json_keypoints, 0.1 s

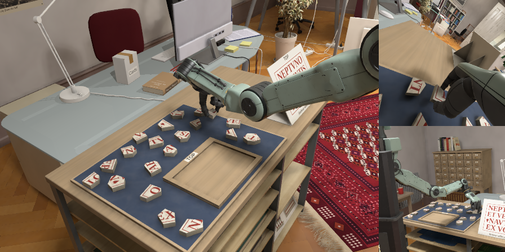R 573 -493 60, 0 0 -100, -59 -81 0, 20, tips 19 30 148, 20 83 150, 8 54 76, -14 51 68. Base. Camera 276 681 777, 27 -79 -55, -96 -29 -5
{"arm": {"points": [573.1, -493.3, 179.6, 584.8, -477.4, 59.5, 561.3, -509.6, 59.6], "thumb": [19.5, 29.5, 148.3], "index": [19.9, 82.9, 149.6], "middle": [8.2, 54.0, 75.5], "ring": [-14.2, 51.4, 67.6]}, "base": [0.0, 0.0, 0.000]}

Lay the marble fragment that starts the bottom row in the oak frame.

{"arm": {"points": [570.7, -483.3, 202.4, 577.5, -473.3, 82.4, 563.9, -493.7, 82.4], "thumb": [21.3, 46.5, 144.4], "index": [21.9, 67.2, 145.6], "middle": [8.2, 53.2, 76.0], "ring": [-14.2, 51.4, 67.5]}}
